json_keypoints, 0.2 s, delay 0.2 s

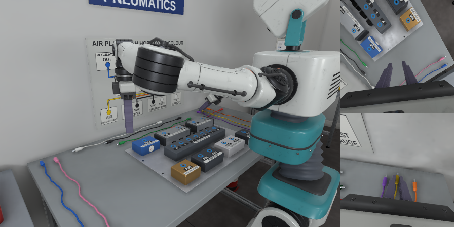R 661 -321 12, 70 -2 -71, -1 -100 1, 13. L 419 422 172, 0 0 -100, -87 50 0, 36. Base. Camera -167 799 462, 67 -66 -33, -70 -71 1
{"right": {"points": [577.2, -319.1, 97.8, 661.3, -304.6, 11.9, 660.9, -337.3, 12.1]}, "left": {"points": [418.2, 421.8, 291.9, 394.1, 435.7, 171.8, 443.1, 407.7, 172.0]}, "base": [0.0, 0.0, 0.000]}

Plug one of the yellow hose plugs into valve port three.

{"right": {"points": [578.6, -313.0, 118.9, 661.1, -305.4, 31.6, 660.7, -325.4, 31.7]}}
